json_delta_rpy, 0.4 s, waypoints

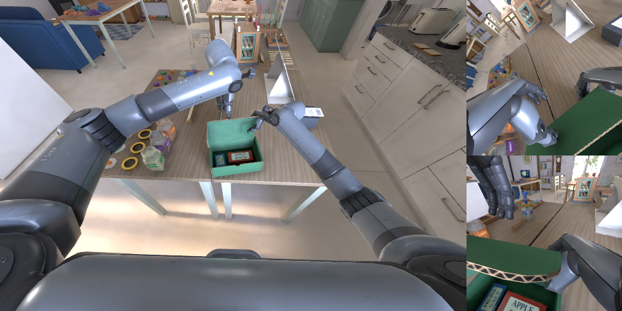R 644 -56 972, -16 57 -81, 99 14 -10, 3, tips 16 37 120, 24 54 122, 6 59 123, -14 61 122. L 633 37 1082, -25 -4 -97, -96 -11 25, 64, tips 17 -9 123, 27 -89 125, 6 -90 124, -16 -90 121. Base. Head 2 54. Camera 120 1 1482, 59 2 -81, 3 -100 0

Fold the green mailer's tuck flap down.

{"right": {"position": {"x": 1.5, "y": -0.2, "z": -7.8}, "rotation": {"roll": -0.7, "pitch": 1.8, "yaw": -0.1}, "grip": 0.00, "thumb": {"thumb_x": 8.0, "thumb_y": 28.0, "thumb_z": -13.0}, "index": {"index_x": -0.8, "index_y": -13.0, "index_z": -5.8}, "middle": {"middle_x": 0.0, "middle_y": -6.6, "middle_z": -2.9}, "ring": {"ring_x": 0.0, "ring_y": -6.1, "ring_z": -2.2}}, "left": {"position": {"x": -3.2, "y": -1.1, "z": -7.1}, "rotation": {"roll": 0.0, "pitch": 1.5, "yaw": 0.0}, "grip": 0.82, "thumb": {"thumb_x": 0.3, "thumb_y": 14.9, "thumb_z": -1.0}, "index": {"index_x": -0.4, "index_y": -0.2, "index_z": 0.0}, "middle": {"middle_x": 0.0, "middle_y": -0.2, "middle_z": 0.0}, "ring": {"ring_x": 0.4, "ring_y": 0.5, "ring_z": -0.1}}, "head": {"pan": -0.1, "tilt": 0.0}}
